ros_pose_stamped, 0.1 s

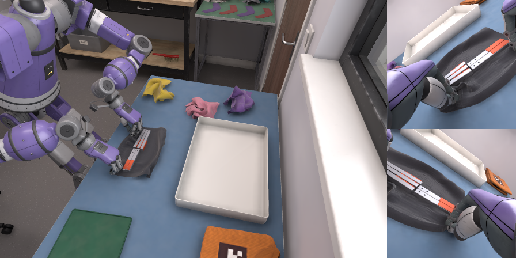R 391 -228 15, 1 3 -100, 100 -1 1, 0, tips 15 48 121, 21 56 125, 4 54 124, -12 50 122. L 387 -50 17, 0 -3 -100, -100 5 0, 0, tips 13 -46 123, 21 -47 124, 6 -50 125, -12 -47 121. Base. Camera 790 -712 762, -15 71 -69, 97 24 3
right_pose: {position: {x: 0.3908, y: -0.2281, z: 0.0152}, orientation: {x: -0.710, y: -0.704, z: -0.016, w: 0.005}}
right_gripper: {position: 0.0000}
right_thumb: {thumb_x: 0.0146, thumb_y: 0.0478, thumb_z: 0.1209}
right_index: {index_x: 0.0212, index_y: 0.0556, index_z: 0.1254}
right_middle: {middle_x: 0.0037, middle_y: 0.0537, middle_z: 0.1239}
right_ring: {ring_x: -0.0122, ring_y: 0.0503, ring_z: 0.1219}
left_pose: {position: {x: 0.3867, y: -0.0497, z: 0.0168}, orientation: {x: 0.688, y: -0.726, z: 0.011, w: 0.012}}
left_gripper: {position: 0.0000}
left_thumb: {thumb_x: 0.0131, thumb_y: -0.0455, thumb_z: 0.1233}
left_index: {index_x: 0.0214, index_y: -0.0466, index_z: 0.1244}
left_middle: {middle_x: 0.0059, middle_y: -0.0499, middle_z: 0.1251}
left_ring: {ring_x: -0.0124, ring_y: -0.0472, ring_z: 0.1213}
base: {forward: 0.0000, left: 0.0000, turn_left: 0.000}

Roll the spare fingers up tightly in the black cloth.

right_pose: {position: {x: 0.3908, y: -0.2281, z: 0.0157}, orientation: {x: -0.710, y: -0.704, z: -0.016, w: 0.005}}
right_thumb: {thumb_x: 0.0197, thumb_y: 0.0750, thumb_z: 0.1047}
right_index: {index_x: 0.0194, index_y: 0.0333, index_z: 0.1148}
right_middle: {middle_x: 0.0047, middle_y: 0.0439, middle_z: 0.1198}
right_ring: {ring_x: -0.0122, ring_y: 0.0497, ring_z: 0.1219}
left_pose: {position: {x: 0.3867, y: -0.0497, z: 0.0178}, orientation: {x: 0.687, y: -0.726, z: 0.011, w: 0.012}}
left_thumb: {thumb_x: 0.0199, thumb_y: -0.0803, thumb_z: 0.1025}
left_index: {index_x: 0.0181, index_y: -0.0257, index_z: 0.1131}
left_middle: {middle_x: 0.0051, middle_y: -0.0389, middle_z: 0.1190}
base: {forward: 0.0000, left: 0.0001, turn_left: 0.000}
